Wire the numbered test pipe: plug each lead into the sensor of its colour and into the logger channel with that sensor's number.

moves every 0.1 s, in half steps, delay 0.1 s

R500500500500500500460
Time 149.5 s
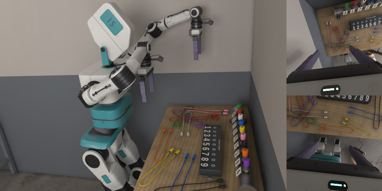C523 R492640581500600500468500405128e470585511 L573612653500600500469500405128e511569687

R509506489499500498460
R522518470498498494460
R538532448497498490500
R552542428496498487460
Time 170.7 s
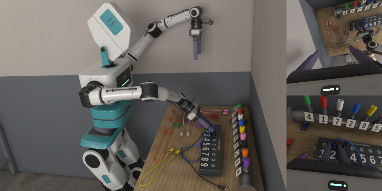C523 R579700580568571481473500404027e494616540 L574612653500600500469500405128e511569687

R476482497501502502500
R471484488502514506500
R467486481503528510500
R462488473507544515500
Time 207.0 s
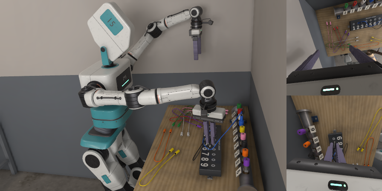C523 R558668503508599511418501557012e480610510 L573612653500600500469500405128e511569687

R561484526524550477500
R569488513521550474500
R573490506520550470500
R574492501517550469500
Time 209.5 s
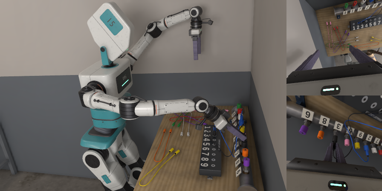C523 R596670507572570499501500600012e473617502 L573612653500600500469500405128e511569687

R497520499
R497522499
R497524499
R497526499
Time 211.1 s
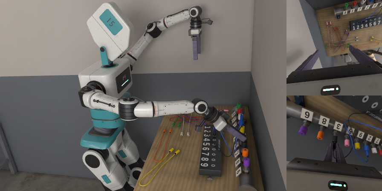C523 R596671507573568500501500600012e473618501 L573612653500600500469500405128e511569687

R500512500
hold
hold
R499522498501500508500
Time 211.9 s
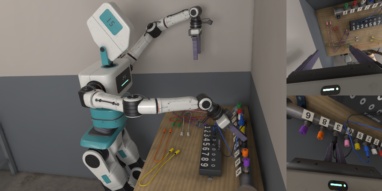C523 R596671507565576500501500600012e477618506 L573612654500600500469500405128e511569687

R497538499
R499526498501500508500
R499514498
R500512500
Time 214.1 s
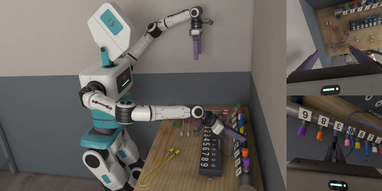C523 R596672507579561500501500600012e468619497 L573612653500600500469500405128e511569687

R493528498498500494500
R491528499501500491500
R491528499501500504500e500498500 Le500502500
R493528498500500521500
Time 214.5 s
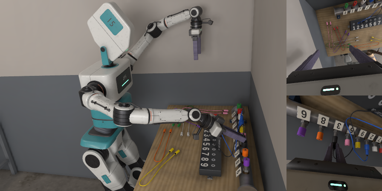C523 R596672507584554500501500600013e466621495 L573612653500600500469500405128e511569687

R495528497499500530500
R496528499499500528500
R493528498499502511500
R491524499500500494500
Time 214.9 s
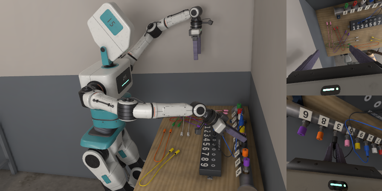C523 R596672507576565500500500600012e471618499 L573612653500600500469500405128e511569687

R491514499501500496500
R493504498
R494502500
hold
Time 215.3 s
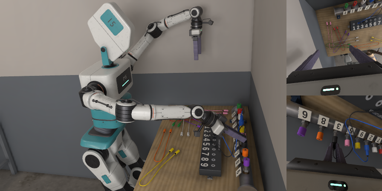C523 R596672507579561500501500600012e469618498 L574612653500600500469500405128e511569687

hold
R498498501500500500500
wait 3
R500500500500500500500
hold
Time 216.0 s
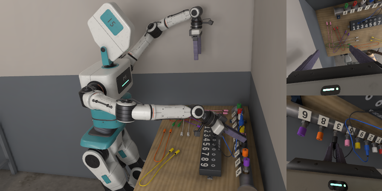C523 R596672507579561500501500600012e469618498 L574612653500600500469500405128e511569687

hold
hold
R500500500500500500515
hold
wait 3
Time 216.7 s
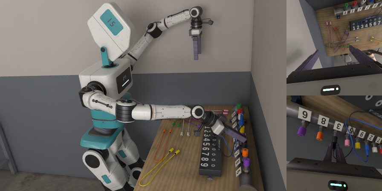C523 R596672507579561500501499600025e469618498 L573612653500600500469500405128e511569687

hold
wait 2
R479492500499500503500
R457484503
R436484510
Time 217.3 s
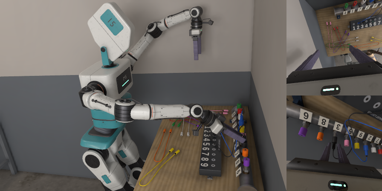C523 R593671507579562499501500600027e468617497 L574612653500600500469500405128e511569687

R423494521501498502500
R414506534501490502500
R410518546501480502500e434498465
R408528555499472504500
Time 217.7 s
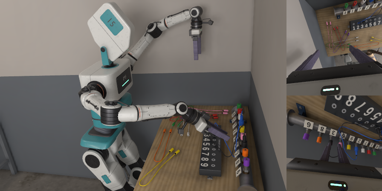C523 R576670513578562503496500600027e455615488 L574612653500600500469500405128e511569687

R410534559500468506500
R411540563500466506500
R413542564500464506500
R415544563500464506500e461506490
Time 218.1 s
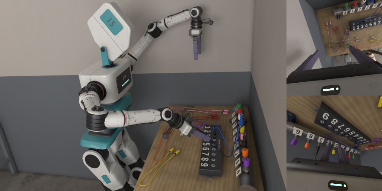C523 R556678525573565520473501596027e441616482 L573612653500600500469500405128e511569687

R415548561498464507500e463506491
R417550561497466505500e470510493
R418554558499466504500 Le500498500
R421556555499466504500
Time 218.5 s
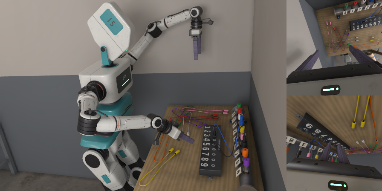C523 R538688539563568537449501586027e433618480 L573612653500600500469500405128e511568687

R428560551497466505500
R451556537497470503500
R471550522499476503500
R488528508499486503500e516506503
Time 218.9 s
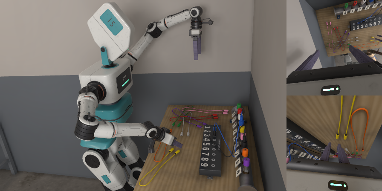C523 R524701548552570550430500572027e430623480 L573612653500600500469500405128e511569687

R496510501
hold
R500500500
R500502500
R500516500
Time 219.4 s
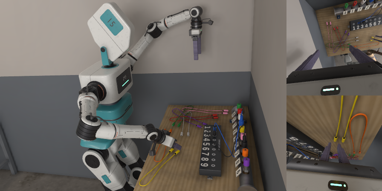C523 R523703548549571551428500569027e431623480 L573612653500600500469500405128e511569687

R500532500500502500500
R500534500
R500528500
R500518500
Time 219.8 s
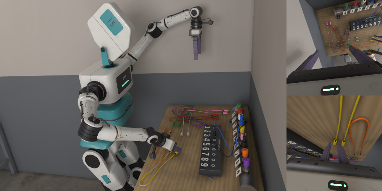C523 R523708549549571551428500570027e433625480 L574612653500600500469500405128e511569687

R500510500
R500504500
hold
hold
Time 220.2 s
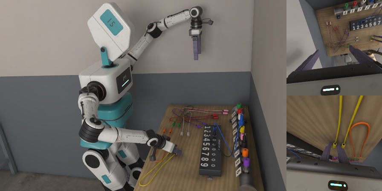C523 R523711549549570551428500570028e434627480 L573612653500600500469500405128e511569687

R500504500500500500473
hold
hold
hold
hold
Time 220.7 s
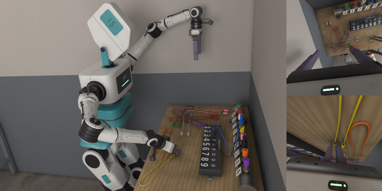C523 R523711549550570551428500570013e434627480 L573612653500600500469500405128e511569687

hold
hold
hold
R501490497
R503476497499500503500
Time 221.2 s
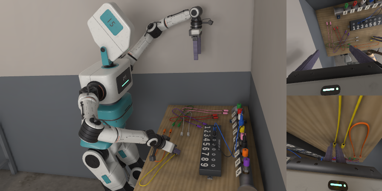C523 R523711549549570551428500570012e434627480 L573612653500600500469500405128e511569687

R503468497494494506500
R501470496489486510500
R502472493482478514500
R506470487475470519500
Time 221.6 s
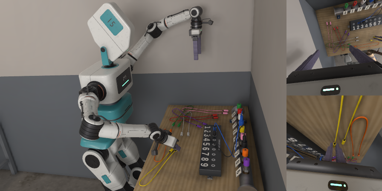C523 R524704547542576550423500564012e434624480 L573612653500600500469500405128e511569687

R512470477469462521500
R517472469463458521500e582454532
R524478463460458519500
R528484457457458516500
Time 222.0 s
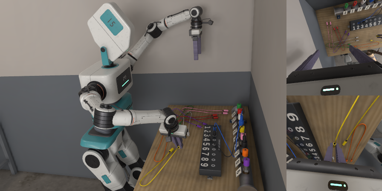C523 R527698542516592537408501539012e448616485 L573612653500600500469500405128e511569687

R531490454456458512500
R535494451456458508500
R537496452455458504500
R539496452454458500500
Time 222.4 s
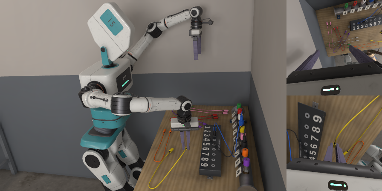C523 R534696532500600508400500508012e466609496 L574612653500600500469500405128e511569687

R541496451454458496500
R545496450456458493500
R545496452456458489500
R546498454458458486500e514482523
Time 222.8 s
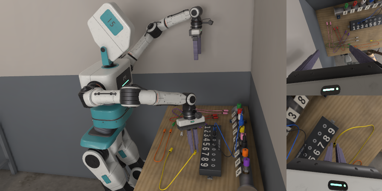C523 R543695521506596474403500475012e475606506 L573612653500600500469500405128e511569687

R546500454459458484500e506488513
R547500455462458481500e498508494
R544502460468462479500e492522482
R538502467472468480500e488530477
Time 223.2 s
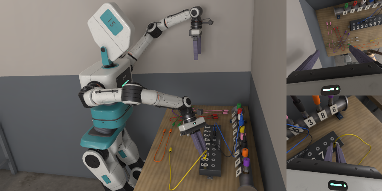C523 R553695511530583453416500446012e476604508 L574612653500600500469500405128e511569687

R531502473480476483500e487524479
R526502477486482488500
R515502487492490494500
hold
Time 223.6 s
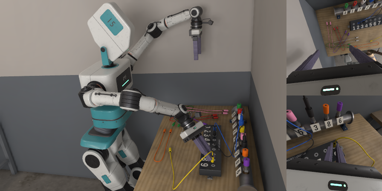C523 R560695505547572448426500433012e474609504 L574612653500600500469500405128e511569687

hold
R501508502
R501514502499500498500
R500516500
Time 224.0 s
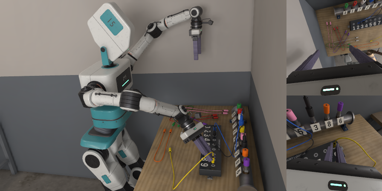C523 R560697506547571448426500432012e474610504 L573612653500600500469500405128e511569687

R500516500
R500516500
R498516501e499516496
R498514501e499514496
